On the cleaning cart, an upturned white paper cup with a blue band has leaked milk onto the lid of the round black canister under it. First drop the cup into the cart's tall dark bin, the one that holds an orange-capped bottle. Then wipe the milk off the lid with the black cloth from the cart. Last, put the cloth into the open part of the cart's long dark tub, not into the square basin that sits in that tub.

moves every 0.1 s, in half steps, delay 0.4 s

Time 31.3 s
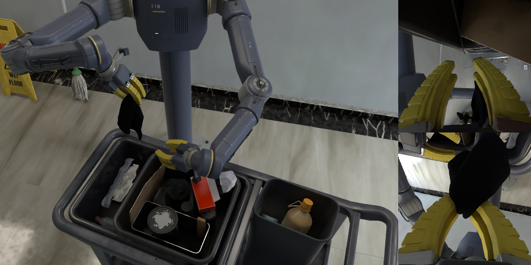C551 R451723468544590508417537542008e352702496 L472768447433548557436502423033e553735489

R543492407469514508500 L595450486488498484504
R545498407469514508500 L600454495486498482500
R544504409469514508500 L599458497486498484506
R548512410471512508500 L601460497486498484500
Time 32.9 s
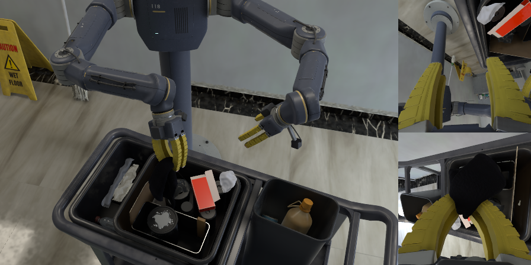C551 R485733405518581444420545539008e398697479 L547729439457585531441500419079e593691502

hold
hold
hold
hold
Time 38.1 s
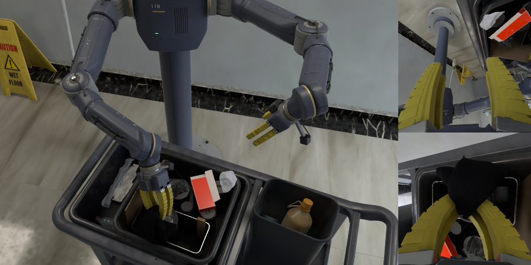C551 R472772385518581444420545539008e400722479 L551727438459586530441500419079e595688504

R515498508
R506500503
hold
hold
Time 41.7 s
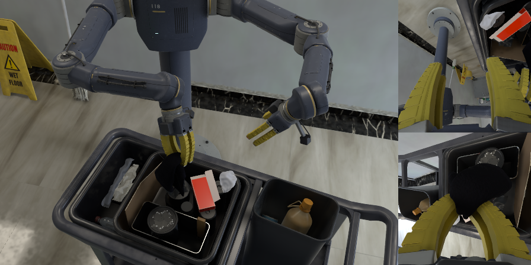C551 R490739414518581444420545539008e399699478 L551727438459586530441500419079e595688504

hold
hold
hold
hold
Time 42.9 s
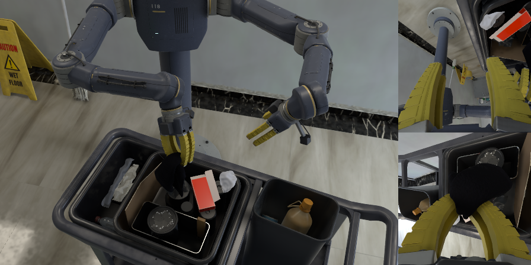C551 R490739414518581444420545539008e399699478 L551727438459586530441500419079e595688504

hold
hold
hold
hold
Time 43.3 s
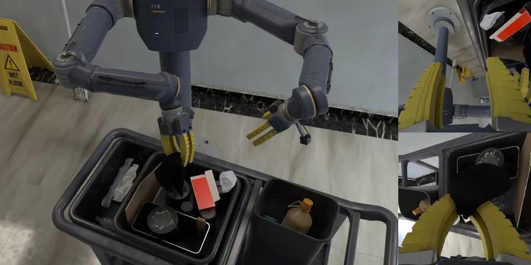C551 R490739414518581444420545539008e399699478 L551727438459586530441500419079e595688504

hold
hold
hold
R503514496503508494500
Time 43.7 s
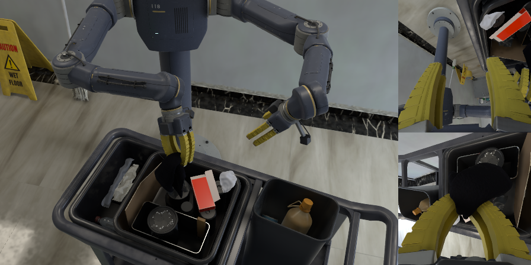C551 R490739414518581444420545539008e399699478 L551727438459586530441500419079e595688504

R505528493504518488500
R508538489504524482500
R506540489505528480500e508532499
R504540484505530478500e508522499
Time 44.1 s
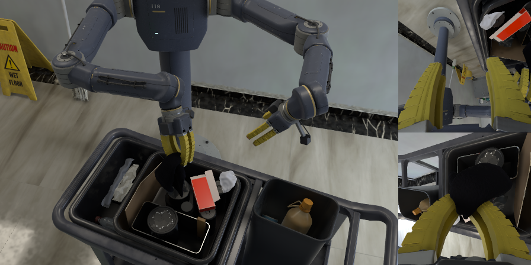C551 R490739414518581444420545540008e399699478 L551727438459586530441500419079e595688504

R501540480507530479500
R492538469507530479500
R485538458505528480500e504522501
R480536451505528480500e504518501
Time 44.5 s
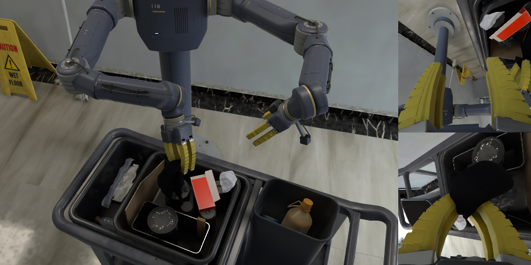C551 R491748412518581444435553555008e401706478 L551727438459586530441500419079e595688504

R474534450504526482500
R472534452504518486500
R472534456501510492500
R473534458501508494500
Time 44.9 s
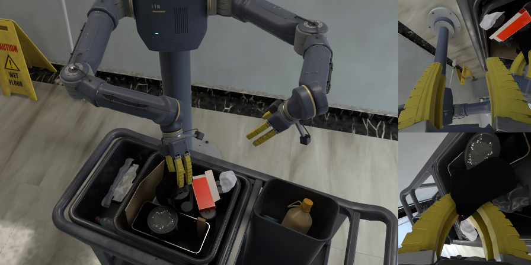C551 R489756404518581444457558569008e402711478 L551727438459586530441500419079e595688504

R471534460501508496500
R471532462501506496500
R473528464501506496500
R474522466
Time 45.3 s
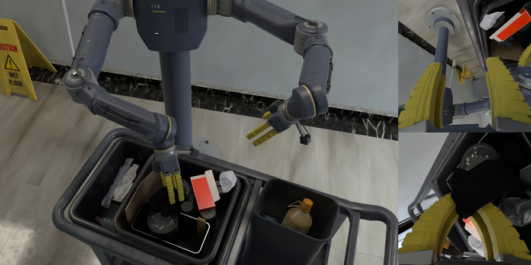C551 R483763394518581444470558575008e403717478 L551727438459586530441500419079e595688504

R474520470
R473516472498500500500
R477514475
R488508484
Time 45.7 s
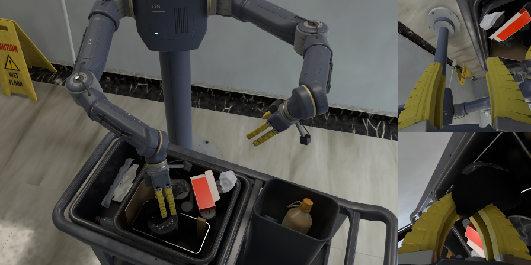C551 R477770386518581445475558577008e404722479 L551727438459586530441500419079e595688504

hold
hold
hold
hold
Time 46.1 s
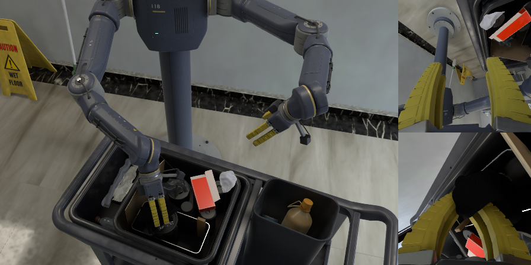C551 R472773380518581444475559577008e405724479 L551727438459586530441500419079e595688504

hold
hold
hold
hold
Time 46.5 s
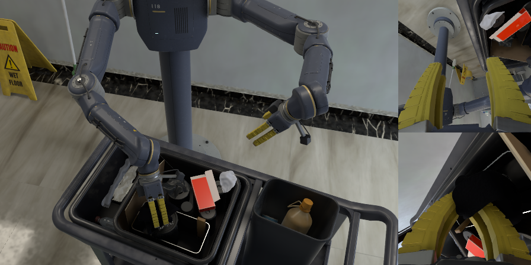C551 R472773380518581444475559577008e405724479 L551727438459586530441500419079e595688504

hold
R500500500500502498500
hold
hold
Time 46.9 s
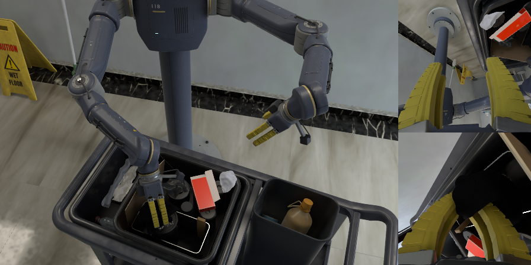C551 R472773380518581444475559577008e405724479 L551727438459586530441500419079e595688504

hold
hold
R518490498500502500500
R538482499
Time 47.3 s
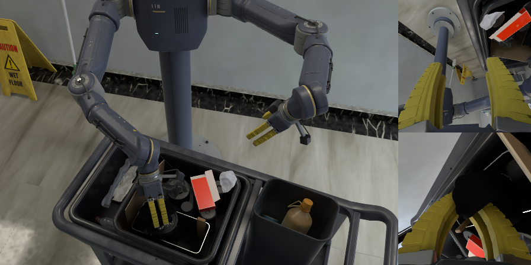C551 R472773380518581444475559577008e405724479 L551727438459586530441500419079e595688504

R551482509
R548492517
R540504517500502498500
R531512512
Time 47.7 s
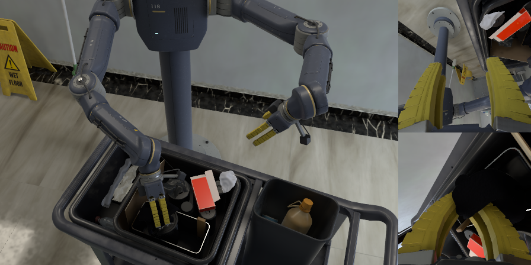C551 R475772380518581444475559577008e406723479 L551727438459586530441500419079e595688504

R516516502
R503516490
R493510479
R486502472
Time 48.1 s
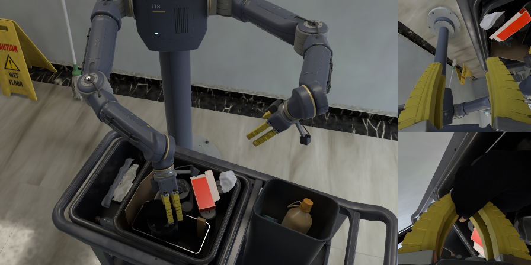C551 R484771383518581444476559577008e413722478 L551727438459586530441500419079e595688504

R479498473
R473500478
R469500488
R466500496
